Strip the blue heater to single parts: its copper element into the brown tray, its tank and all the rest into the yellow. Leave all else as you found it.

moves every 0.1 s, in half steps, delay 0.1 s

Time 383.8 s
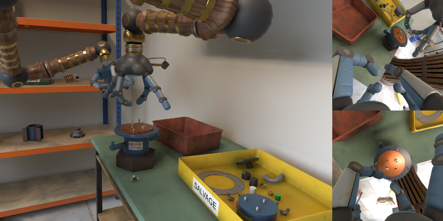C513 R474549477500600500442500418030t500474663i646500658m500523663r354500658e545481401 L448545534536565433530424443014t500500678i534500632m500466632r466500632e334532538

Rt500497499i499500501m500498498r500500501
Rt500502500i501500500m500500499r499500500
Rm500501500
Rm500501501
hold
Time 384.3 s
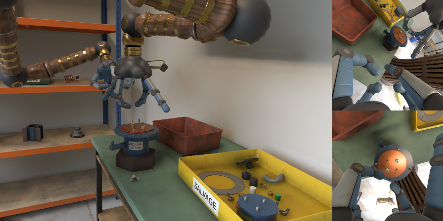C513 R474550477500600500442500419027t500477663i646500658m500522662r354500658e545481400 L448545534536565432530424443014t500500678i534500632m500466632r466500632e334532538

R501510498
R501532496
R501550496
R501560496e496526493
R501556496
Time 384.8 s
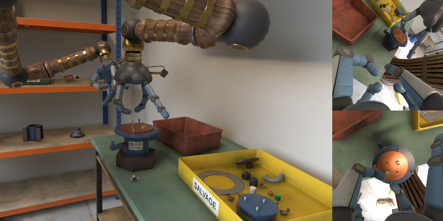C513 R474558477500600500442500419026t500477663i645500659m500523663r355500659e544486399 L448545534536565433530424443014t500500678i534500632m500466632r466500632e334532538

R501544498
R499528498
hold
hold
R499500498t500502500m500497500
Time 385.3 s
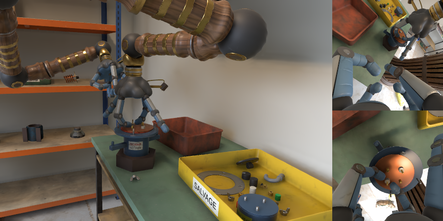C513 R475566477500600500442500419026t500478663i645500659m500523663r355500659e543489399 L448545534536565433530424443014t500500678i534500632m500466632r466500632e334532538

Rt500505500m500495500
hold
Rt500505500m500495500
Rt500505500m500495500
Rt500505500
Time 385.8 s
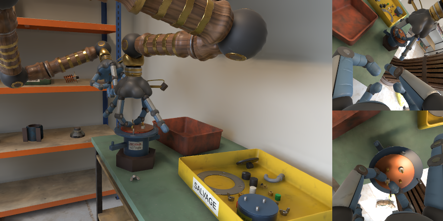C513 R474566477500600500442500419013t500484663i645500659m500516663r355500659e543489399 L448545534536565432530424443014t500500678i534500632m500466632r466500632e334532538

Rt500499500m500499500
Rt500503497i500501500m500494495r500501500
Rt500508493i496500503m500487489r504500503
Rt500512490i492500506m500482485r508500506
Rt500511491i491500507m500483487r509500507
Rt500507495i493500505m500488492r507500505
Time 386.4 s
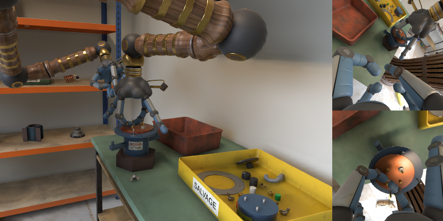C513 R475567477500600500442500419008t500486661i636500666m500514661r364500666e543489399 L448545534536565432530424443014t500500678i534500632m500466632r466500632e334532538

R499494496i497500502r503500502
R499480496503500503500m500489492
R501464496504500507500t500506496i501500499m500491494r499500499
R501456496507500512500t500504497i502500499m500494496r498500499
R504452495512502516500t500505497m500493495
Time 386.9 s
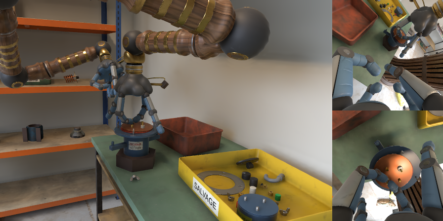C513 R474562477496600502442500419008t500486662i626500673m500514662r374500673e544489394 L448545534536565432530424443014t500500678i534500632m500466632r466500632e334532538

R507452492513500518500t500506495m500491493
R512460489513500518500t500505497m500492495
R512464487515500521500t500498504i519500485m500504505r481500485
R509478492t500500505m500502506
R504492495t500501504m500501505
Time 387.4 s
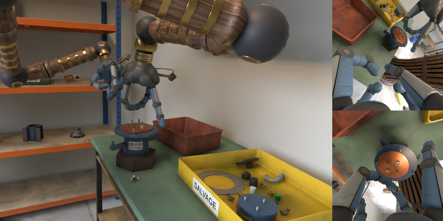C513 R476550475480597515442500419000t500490661i635500667m500508659r365500667e547491377 L448545534536565432530424443014t500500678i534500632m500466632r466500632e334532538

Rt500504501m500498502
Rt500501499m500500499
R494504500494500492500t500498499m500502499
R488508505487502480500t500492499m500507499r497500497
R485510510481502474500t500487500i503500497m500512500
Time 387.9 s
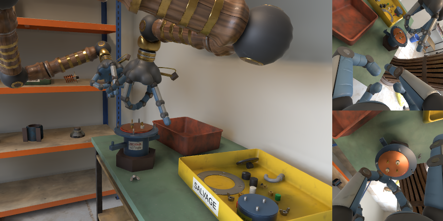C513 R476551475483598512442500419000t500490663i644500660m500510662r356500660e547488385 L448545534536565433530424443014t500500678i534500632m500466632r466500632e334532538

R484510512479502473500t500488500m500512501r497500497
R490508507487502480500i503500497
Rr496500496
R500498494i504500496
R500498494500500500500
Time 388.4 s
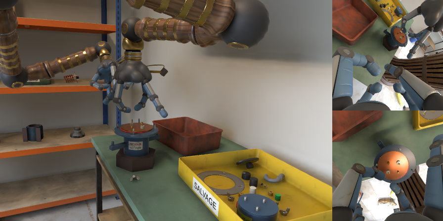C513 R474553478500600500440500420026t500477662i643500660m500523663r357500660e544483400 L448546535536565432530424443014t500500678i534500632m500466632r466500632e334532538

hold
R498512499
R499528498
R499542496
R500548494500498500500
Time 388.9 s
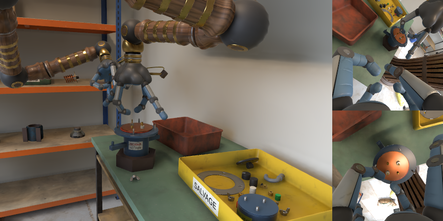C513 R474557477500600500440500420027t500477662i643500660m500523663r357500660e543486400 L448546535536565432530424443014t500500678i534500632m500466632r466500632e334532538

R499544496
R501532496
R501518498
hold
hold
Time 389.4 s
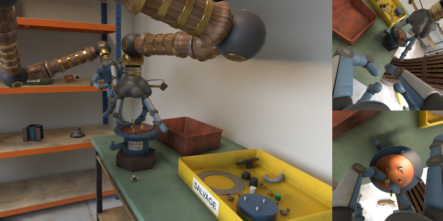C513 R474566477500600500441500419026t500477662i643500660m500523662r357500660e542490399 L448545534536565433530424443014t500500678i534500632m500466632r466500632e334532538

Rt500500501i503500498m500499501r497500497
Rt500504500m500495500
hold
Rt500505500m500495500r497500497
Rt500504500m500495500
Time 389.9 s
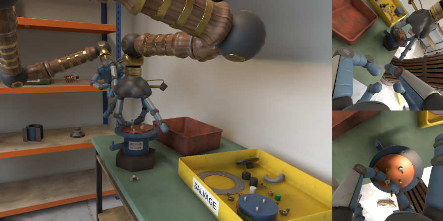C513 R474566477500600500441500419018t500481662i646500658m500518662r357500661e542490399 L448545534536565432530424443014t500500678i534500632m500466632r466500632e334532538

Rt500504500m500496500
Rt500504500m500495500
Rt500504500m499501500
Rt500502498i499500501m499495497r497500497
Rt500506494i493500506m499488491r501500500
R499500496t500510491m500481485r504500503
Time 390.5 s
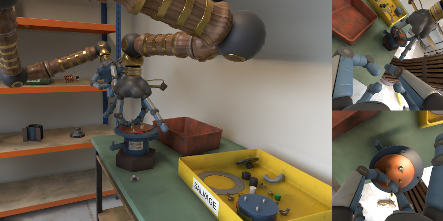C513 R474566477500600500441500419010t500485662i645500658m500515663r359500662e542490399 L448545534536565432530424443014t500500678i534500632m500466632r466500632e334532538

Ri492500506r506500505
R499498496500502500500t500511492i492500506r505500504
R497498495i492500506r504500503
R498498493i492500505
R498498491i492500505m499482486r503500502
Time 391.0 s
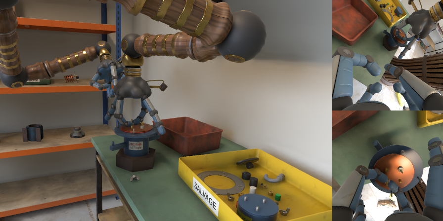C513 R474567477500600500440500420008t500486661i633500667m501513662r368500669e542490399 L448545534536565432530424443014t500500678i534500632m500466632r466500632e334532538

R499498489i492500505
R498498491i492500505
R498498493i491500505r501500500
R498498493
Ri495500502r502500501
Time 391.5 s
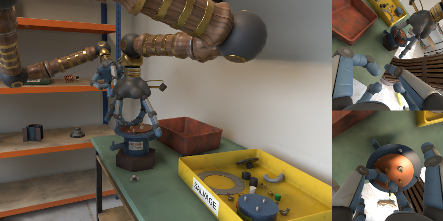C513 R473567475500600500440500420008t500486662i621500675m501513662r372500671e543491398 L448545534536565432530424443014t500500678i534500632m500466632r466500632e334532538

Ri496500502r506500503
hold
hold
R501488498502500501500r505500503
R501472498503500503500i499500500r505500503
